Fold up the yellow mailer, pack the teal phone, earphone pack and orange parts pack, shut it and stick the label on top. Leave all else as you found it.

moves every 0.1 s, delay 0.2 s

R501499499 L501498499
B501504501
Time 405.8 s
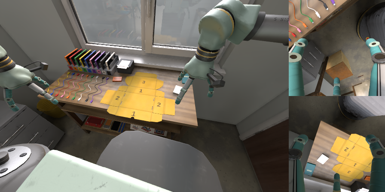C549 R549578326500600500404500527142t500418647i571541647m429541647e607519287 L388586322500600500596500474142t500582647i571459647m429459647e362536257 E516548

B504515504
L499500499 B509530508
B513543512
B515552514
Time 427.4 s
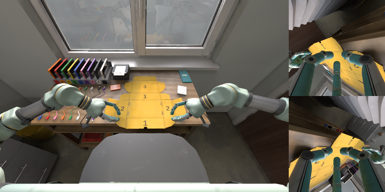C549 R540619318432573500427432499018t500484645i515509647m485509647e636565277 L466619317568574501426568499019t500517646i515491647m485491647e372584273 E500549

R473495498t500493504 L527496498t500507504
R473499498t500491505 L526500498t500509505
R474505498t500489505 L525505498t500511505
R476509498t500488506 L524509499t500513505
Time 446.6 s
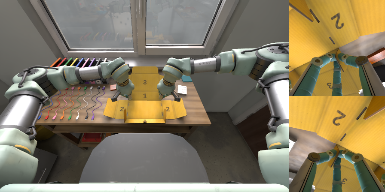C549 R528620352494597526400495498000t500491646i505504646m494504645e595541316 L477621352504597526400505499000t500511645i505498645m495498646e408562315 E500549

R501518485506501500500e501516501 L499518486506499500500
R501520488e502521501 L499519488
R501520491t499524484i479480479m521481480e502523501 L499519491500500501500
R501518495 L499517494
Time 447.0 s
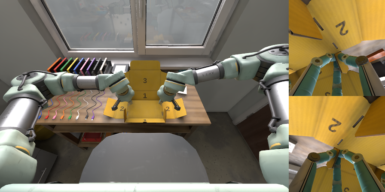C549 R528622348494592539400494498000t500491646i505504646m495504645e596543316 L478623348505592539400506499000t500510645i505498646m495498646e406565314 E500549

R502514498 L499513497
R502510499499500499500m520482482 L499509498
hold
hold
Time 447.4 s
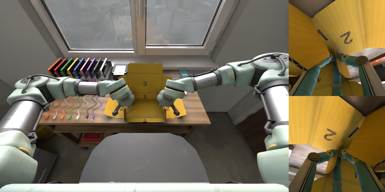C549 R528627345494592540400494499000t500491646i505503646m495504644e597549316 L478628345504592540400505499000t500510644i505497646m495498646e406568313 E500549

R501504500
Rm519481483
Lt500485492i478513483m523513483
Lt500495497i492505495m508505495
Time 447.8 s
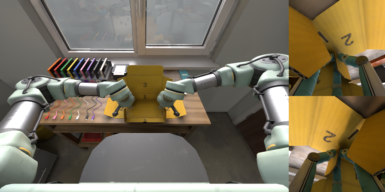C549 R528628344494591540400494498000t500491646i505503646m495504644e597549316 L478628344504592540400505499000t500510644i505497646m495498646e406569313 E500549

R502505500e502510500 L499501500t500501500i501500500m499500500
L500493500501500501500t500502500i502499500m498499500
R502506500 L501482499502500500500t500499500i500500499m500500499
Rm518481483 L502465496497501498500t500500499i500500499m500500499
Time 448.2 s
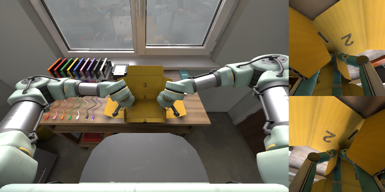C549 R528628344494591540400494498000t500491646i505503646m496504644e597550316 L478629344504592540400505499002t500512645i506496647m494497647e406569313 E500549

R502507500i478478478m524485479 L498453494490501495500t500506500i506496500m494496500
R501507500i473484476 L485451492484502488500t500515500i512493500m486492499
L472457493482502482500t500509501i506496500m491495500
L473473494486498479500t500511501i510494500m489494500
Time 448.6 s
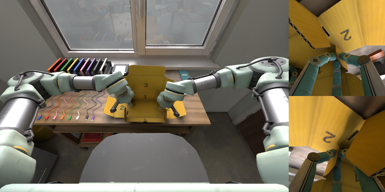C549 R528629344494591540400494498000t500491646i506503646m496504644e597551315 L478618343508593535400508499009t500516645i509495646m491495646e405564313 E500549

R501505500 L483487495492492478500i507496500
L494499494494485476500t500513501i514492501m488493501
L498503494493479473500t500505500i507496500m495497500
L498505492488475470500t500511500i511494500m490494500e474538463
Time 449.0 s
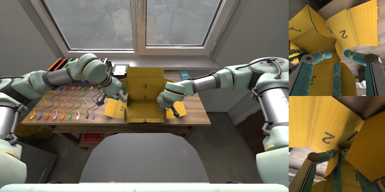C549 R528629344494591540400494498000t500491646i505504646m496504644e598552316 L471609340530593522406532493035t500529646i520488646m479488646e391564303 E500549

L497506492485474468500t500504500i505497500m495497500e475537460
L497507491481475467500t500512500i511494500m489493500
L498507491479477468500t500505500i505497500m495497500
L498507491477480469500t500512500i511494500m489494500
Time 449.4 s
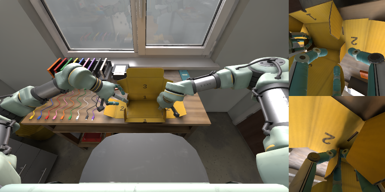C549 R528629344494591540400494498000t500491646i505504646m496504644e598551316 L471610338555581522429559462056t500539646i530482647m470483647e381576291 E500549

L499506492476484470500t500505500i505497500m495497500
L499506493477489472500t500512500i510494500m489494500
L499505495479492474500t500505500i504497500m495497500
L500503497483496476500t500512500i510494500m490494500
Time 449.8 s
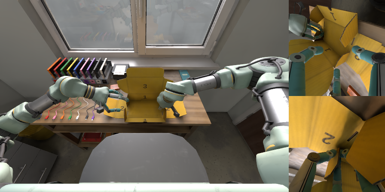C549 R528629344494591540400494498000t500491646i505504646m496504644e598551316 L471612335577562518465564432077t500549646i539477647m461477647e376587278 E500549

L501502498486499477500t500505500i505497500m496497500
L502501499490502479500t500512500i511494500m490494500
L502500500494504481500t500504500i504498500m496498500
L503498502499506482500t500512500i510495500m490494500
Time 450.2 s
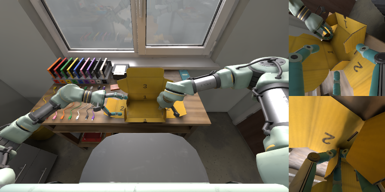C549 R528629344494591540400494498000t500491646i505504646m496504644e598551316 L471613334591540511485556418097t500559647i547472647m453472647e377596271 E500549

L503497503502506483500t500503500i503498500m497498500
L503496503504505487500t500510500i509495500m491495500
L503497502505504491500t500514499i514492499m486492499
Lt500520495i520488496m480488496
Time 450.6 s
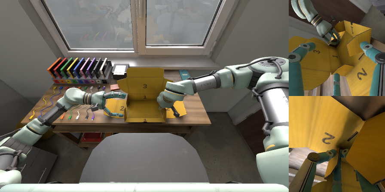C549 R528629344494591540400494498000t500491646i505504646m496504644e598551316 L472612334598520504492556418115t500569647i555468647m445468647e381603269 E500549

L501499500t500522490i523487490m477487490
Lt500526483i524486485m476486485
L501499499500500500500t500519486i522488484m478488484
Lt500512490
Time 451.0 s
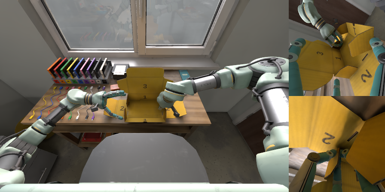C549 R528629344494591540400494498000t500491646i505504646m496504644e598551316 L472611335599514502493560420142t500592640i577455642m423455642e384606270 E500549

L501499499t500505495i508496494m492496494
hold
L505501498501500500500
L513506496502500500500
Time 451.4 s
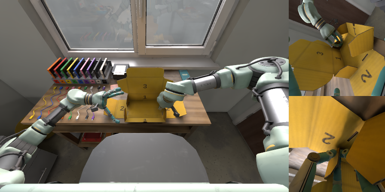C549 R528629344494591540400494498000t500491646i505504646m496504644e598551316 L472611335599514502493560420142t500608628i595446629m405445629e384606270 E500549

L521508495503500500500
L526507496503500500500
L525503498
L523500500500500500500
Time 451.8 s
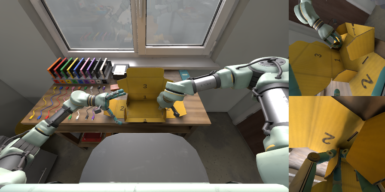C549 R528629344494591540400494498000t500491646i505504646m496504644e598551316 L476613334599514503493562422142t500609627i596445628m404445628e386608270 E500549

L518497501498500500500t500499500i499500500m501500500
L513495501496500500500
L508495501495500500500t500498501i498501502m502501502
L506495502495500500500t500496503i496502504m505503505
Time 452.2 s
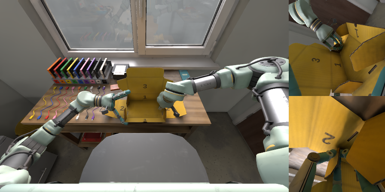C549 R528629344494591540400494498000t500491646i505504646m496504644e598551316 L484614334599514503494562421142t500609627i595446629m405445629e389610272 E500549

L505496503495500500500
Rt500523485 L503496504495500500500t500495504i494503505m507504506
L502497503496501500500m505503504
L502498503496501500500i497502502m503503502
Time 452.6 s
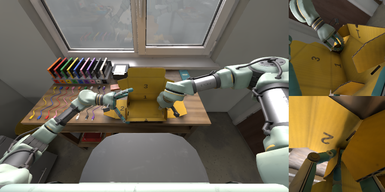C549 R528629344494591540400494498000t500491646i505504646m496504644e598551316 L485613335599514502494557418142t500607628i591448633m408446631e390610274 E500549

L502498503t500496503i498502501
L501499503497500500500t500495503i498501501
L500499503t500494505i497502502m501502502
L499499503498500500500t500493505i496502502m503502502
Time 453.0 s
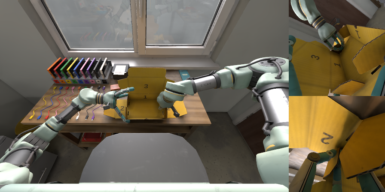C549 R528629344494591540400494498000t500491646i505504646m496504644e598551316 L485612336599514501493553416142t500605630i587450636m411448634e391609276 E500549

L498499503498500499500t500491507i493504504m506504504
L498499503t500491506i493504504m507505504
L498500503499499499500t500490506i492504504m507505504
L498500504499499500500t501489507i491505504m508506505
